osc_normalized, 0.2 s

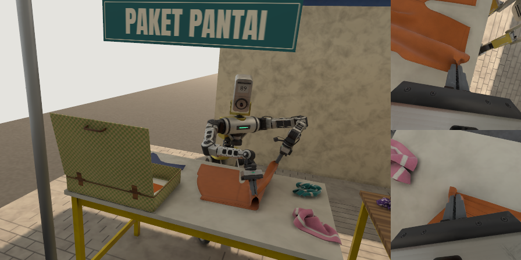R 680 -269 87, 57 -8 -82, -15 -99 0, 3. L 440 72 136, -23 -26 -94, -75 66 0, 3. Base. Camera 1753 -1113 808, -88 39 -28, 39 92 6

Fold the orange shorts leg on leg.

[-0.040, -0.045, 0.059, 0.000, 0.000, 0.000, 0.98, -0.074, -0.079, 0.103, 0.000, 0.000, 0.000, 0.98, 0.000, 0.000, 0.000]
